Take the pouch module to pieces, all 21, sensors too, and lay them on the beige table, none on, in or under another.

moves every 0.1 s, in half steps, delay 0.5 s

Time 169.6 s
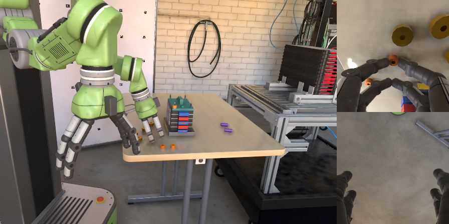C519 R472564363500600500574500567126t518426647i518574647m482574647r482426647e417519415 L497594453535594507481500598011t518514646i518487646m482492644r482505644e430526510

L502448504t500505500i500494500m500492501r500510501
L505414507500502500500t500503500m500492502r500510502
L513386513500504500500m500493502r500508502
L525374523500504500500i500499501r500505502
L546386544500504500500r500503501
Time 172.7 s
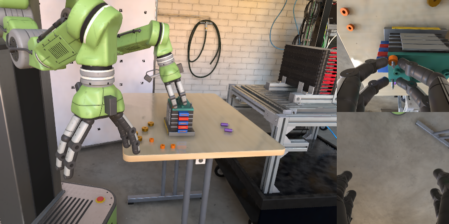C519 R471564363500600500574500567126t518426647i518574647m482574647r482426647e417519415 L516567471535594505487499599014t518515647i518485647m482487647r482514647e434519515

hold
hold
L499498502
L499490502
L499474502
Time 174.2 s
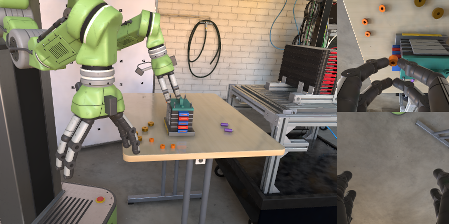C519 R471564363500600500574500567126t518426647i518574647m482574647r482426647e417519415 L507561460535593505486500599012t518514646i518486647m482493645r482508644e433516512

L478564479497500500500t500490496i500515494m500508497r500492497
L492538494
L498520499i500514494
L500508503t500492497i500512495m500505498r500495498
Lt500495498i500507497m500501499r500499499
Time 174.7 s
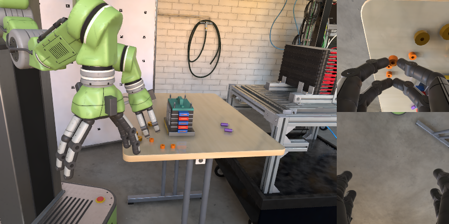C519 R472564363500600500574500567126t518426647i518574647m482574647r482426647e417519415 L492586440535593507483499599011t518513646i518487646m482494644r482506644e432521503

Lt500494498i500509497m500502499r500498499
Lt500493497i500510496m500504498r500496498
Lt500494498i500509497
Lt500498499i500503499m500501499r500499499
L500502503500498500500t500501500i500499500m500499500r500501500
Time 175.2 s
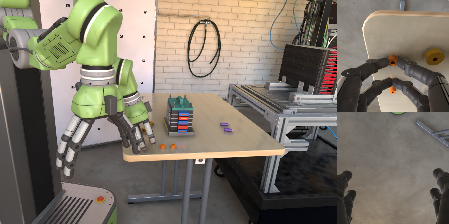C519 R472564363500600500574500567126t518426647i518574647m482574647r482426647e417519415 L491594438535594506483500599010t518513646i518487646m482494644r482506644e432523501

Lt500502500m500498500r500502500
Lt500502500i500498500m500498500r500502500
L499494504t500503500i500497500m500497500r500503500
L499480504t500506500i500493500m500492501r500508501
L505452509500490503500t500507501i500493501m500490502r500510502
L512426520499474507500t500504500i500496500m500491502r500510502
L526408540497450510500m500493502
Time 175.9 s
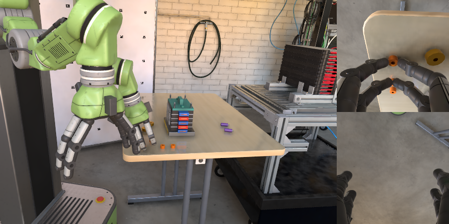C519 R472564363500600500574500567126t518426647i518574647m482574647r482426647e417519415 L491594438535594506482500598013t518514646i518486646m482492644r482508644e432523501

L538402561493428515500m500496501r500504501
L548402574490412518500
L553406581487404518500
L556422592483400517500m500499500e546450520
L559442601481400513500e541470535
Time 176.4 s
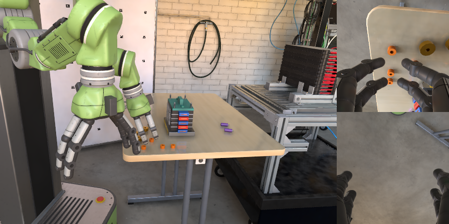C519 R472564363500600500574500567126t518426647i518574647m482574647r482426647e417519415 L492585440532594508475500597027t518522647i518479646m482483646r482517645e432520502

L562470610481406510500r500501500e534494544
L562492612482414506500e527506546
L554508600487434503500e519508539
L544508578492456501500e514504530
L522506545496478499500e507504516
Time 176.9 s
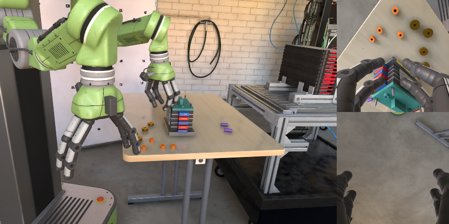C519 R472564363500600500574500567126t518426647i518574647m482574647r482426647e417519415 L503563458509599513416501554027t518521646i518479646m482479647r482521646e442507504

L507502516
hold
hold
hold
hold
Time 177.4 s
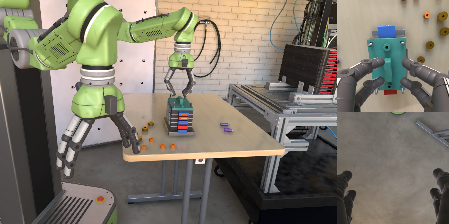C519 R472564363500600500574500567126t518426647i518574647m482574647r482426647e417519415 L517560483499600501400499490027t518521646i518479646m482478647r482522646e448507515

L500516503
L500532503
L499536502
L499526502
L497514500
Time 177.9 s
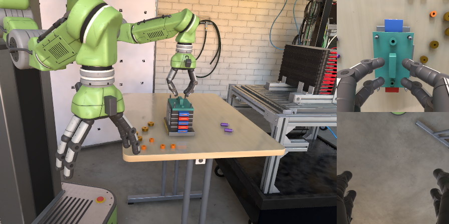C519 R472564363500600500574500567126t518426647i518574647m482574647r482426647e417519415 L518561485500600500401500487027t518521646i518479646m482478647r482522646e448507516

hold
hold
hold
Lt500498500i500502500m500503500r500498500
Lt500496500i500504500m500505500r500496500
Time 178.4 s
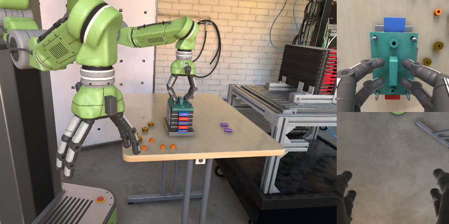C519 R472564363500600500574500567126t518426647i518574647m482574647r482426647e417519415 L518567485500600500401500487027t518521646i518479646m482478647r482522646e448510516

Lr500496500
Lt500496500i500504500m500505500r500496500
Lt500496500i500504500m500505500r500496500
Lm500505500r500496500
Lt500496500i500504500m500505500r500496500
Lt500496500i500504500m500501500r500496500
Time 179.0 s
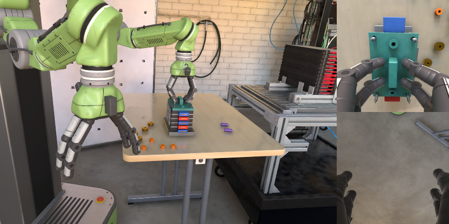C519 R472564363500600500574500567126t518426647i518574647m482574647r482426647e417519415 L518568485500600500401500487023t518520646i518480646m482480647r482520646e447511516

Lt500501500r500495500
Lt500497499i500505498m500507497r500495498
Lt500490495i500514493m500518492r500486493
Lt500483492i500523488m500526487r500477487
Lt500483492i500524488m500526487r500475487
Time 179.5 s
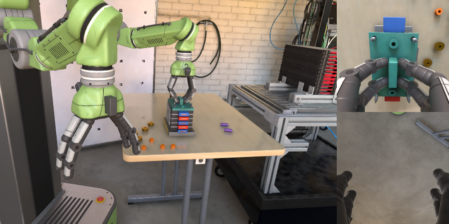C519 R472564363500600500574500567126t518426647i518574647m482574647r482426647e417519415 L518568485500600500401500487012t518514646i518486646m482487647r482515647e447511516

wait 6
L499496502
hold
hold
L499490502
L499478502
L499454502
L499438502
L499450502
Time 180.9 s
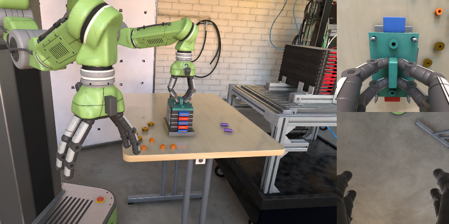C519 R472564363500600500574500567126t518426647i518574647m482574647r482426647e417519415 L518568485500600500401500487008t518512646i518488645m482488646r482512646e447511516

hold
hold
hold
hold
hold
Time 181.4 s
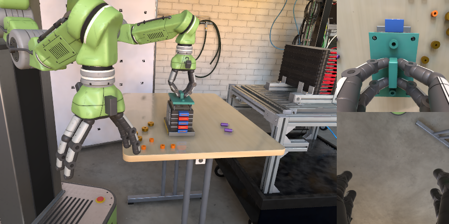C519 R472564363500600500574500567126t518426647i518574647m482574647r482426647e417519415 L518560485500600500401500487008t518512646i518488645m482488646r482512646e448507516

hold
L497498503
hold
L499498502
hold
L499496507
L507486535
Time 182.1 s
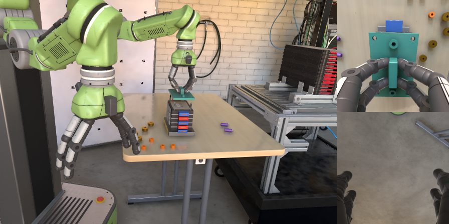C519 R472564363500600500574500567126t518426647i518574647m482574647r482426647e417519415 L518558485500600500401500487008t518512646i518488645m482488646r482512646e448506516

L519478568
L532480602500498500500
L540492627
L542508637500498500500
L542522637
L540544630501496498500
L536560622
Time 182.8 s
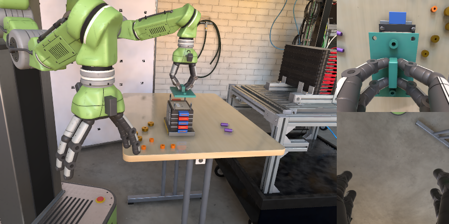C519 R472564363500600500574500567126t518426647i518574647m482574647r482426647e417519415 L520556492500600500401500487008t518512646i518488645m482488646r482512646e448505518

L533574616
L534580612501498498500
L530592601
L524598580503498497500
L513586550
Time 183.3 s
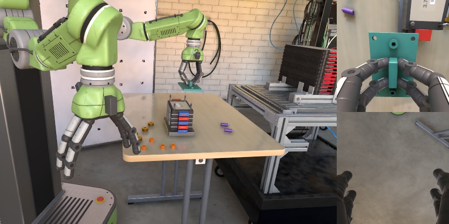C519 R472564363500600500574500567126t518426647i518574647m482574647r482426647e417519415 L530560525499600499401499485008t518512646i518488645m482488646r482512646e454507528

L505562522
L502536504i500522489m500526486r500477488
L498520499
hold
hold
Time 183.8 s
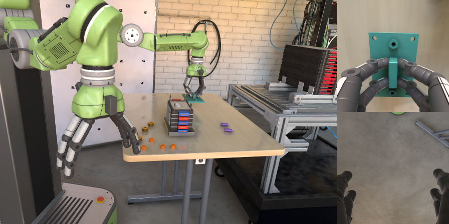C519 R472564363500600500574500567126t518426647i518574647m482574647r482426647e417519415 L538582551498600499401498483008t518512646i518488645m482488646r482512646e463514538

hold
hold
hold
L498496499
hold
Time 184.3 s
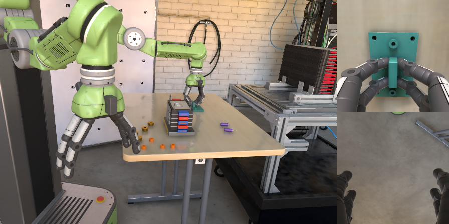C519 R472564363500600500574500567126t518426647i518574647m482574647r482426647e417519415 L539593554499600500401499483008t518512646i518488645m482488646r482512646e465517539

L498496499
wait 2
L498498499t500488495i500517493m500521490r500482492
Lt500511504i500491504m500494503r500508504
Lt500552502i500453504m500452503r500551503
Lt500576490i500419489m500418488r500573493
Lt500569482m500427486r500573483
hold
Lt500519488i500476485m500477485r500526484
Lt500509493i500487490m500487490
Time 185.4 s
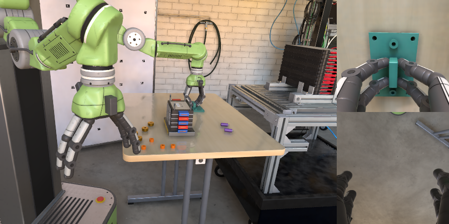C519 R472564363500600500574500567126t518426647i518574647m482574647r482426647e417519415 L539592554500600501401500483016t518517648i518485647m482486647r482516648e465517539

hold
Lt500503496
Lt500500499i500501501m500501501r500499500
L495478491500504500500t500493505i500507504m500508505r500493504
L489452473500514500500t500487510i500513508m500513509r500487508
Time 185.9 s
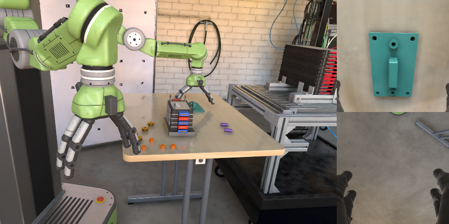C519 R472564363500600500574500567126t518426647i518574647m482574647r482426647e417519415 L539592554500600501401500483126t518598632i518403633m482404633r482598632e465517539

L479434444500526500500t500488510i500512508m500512508r500487508
L471432416500536500500t500488509i500511508m500511507r500488508
L465432398499546502500t500489508i500512508m500509506r500490507
L465436392499552502500t500491506i500507504m500508504r500495503
L465438392499556502500t500497502i500506504m500506504r500494504
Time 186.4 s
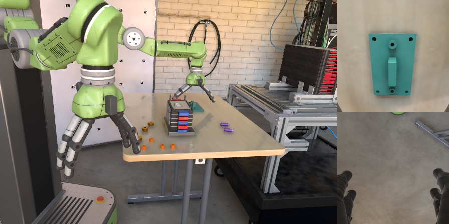C519 R472564363500600500574500567126t518426647i518574647m482574647r482426647e417519415 L539590553500600501401500485126t518597630i518403632m482403632r482598632e464517539

L463438391499558502500t500498501m500505503r500495503
L463442391499558504500t500500499i500506503m500505503r500494503
L463450388499556504500t500502499i500502501m500501501r500499501
L461464384499552502500t501500500i500503501m500503501r500497501
L460478380499548502500t500493503i500512504m500512504r500488504
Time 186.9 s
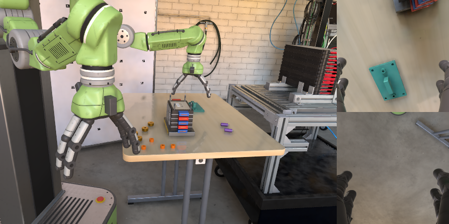C519 R472564363500600500574500567126t518426647i518574647m482574647r482426647e417519415 L532573530501600501402501522126t518580643i518419643m482418642r482583642e455514530

L462492393499538502500t500498502i500499499m500500499r500501500
L468500411499528502500i500496498m500497499r500503499
L479502444499516502500
L489500475
hold
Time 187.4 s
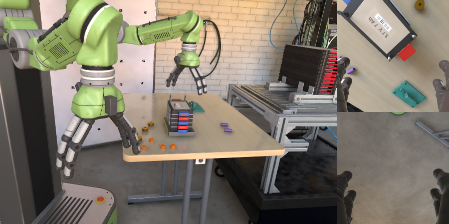C519 R472564363500600500574500567126t518426647i518574647m482574647r482426647e417519415 L523561501501600501424500565126t518580643i518423645m482423645r482577644e449510521

hold
hold
L499500502
L499510502
L499540502
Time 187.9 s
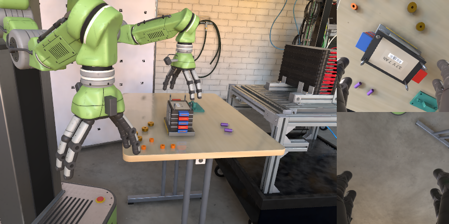C519 R472564363500600500574500567126t518426647i518574647m482574647r482426647e417519415 L518560485500600501436499577126t518579645i518422644m482422644r482578644e448509515

L499566502
L497566503
L499546504498500499500
L499522502
L499506502
